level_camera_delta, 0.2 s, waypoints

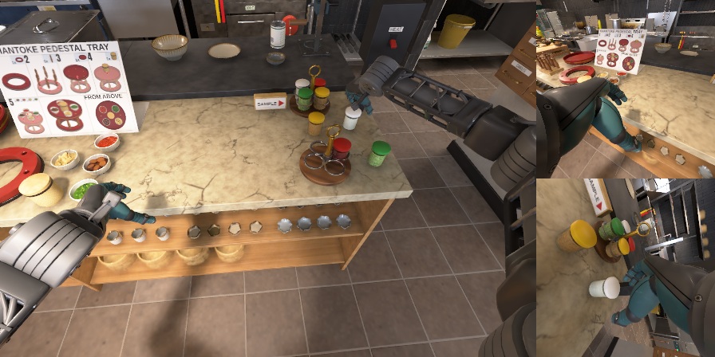R 313 500 712, 47 85 22, -42 0 91, 69, tips 15 7 125, 24 91 126, 6 90 125, -10 41 65. L -284 453 286, 30 85 43, 76 5 -64, 84, tips 15 3 125, 23 -96 125, 7 -96 125, -10 -40 66. Head -41 52. Camera 626, 0 78 62, 100 0 0

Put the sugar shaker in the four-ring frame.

R494518533501500500498t500496500i500499500m500501500r500500501 L500500500500500500501t500500500i500500500m500500500r500500500
